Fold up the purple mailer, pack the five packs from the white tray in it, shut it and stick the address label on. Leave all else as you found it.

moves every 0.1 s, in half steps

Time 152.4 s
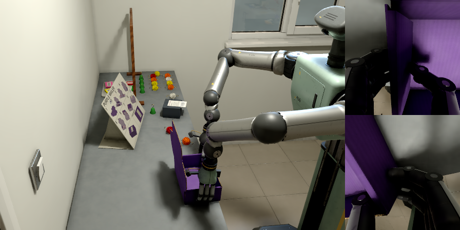C530 R542742565487596475515527595006t500476649i523489631m500499639r477494636e573638645 L536740504487599498489501599018t500517642i523479645m500481645r477483645e576626453

Ri500500497 L514498488500496500500m500513496r500512496
Ri500501497 L512498485500494500500r500511497
Ri500502498 L512498483i500512496
Ri500502498 L510498483498498500500
Ri500500501 L506498483
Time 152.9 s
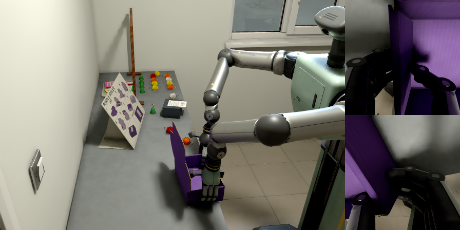C530 R542742564487596475514527595006t500476649i523490629m500500639r477494636e573638645 L538740503487599498486500599017t500518643i523481646m500483645r477485646e577626450

L502496484m500510497r500508497
L502498484
L502500482t500478490m500509497
L502502482
L502504482
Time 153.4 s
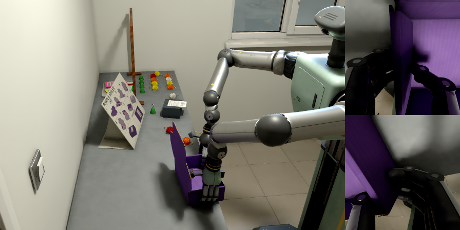C530 R542742564487596475514527595006t500476649i523490630m500500639r477494636e573638645 L539739502487599499486500599017t500518644i523482645m500484646r477486645e577625449

L502506484
L500508484i500509497
L502510486
L502512486
L502516486
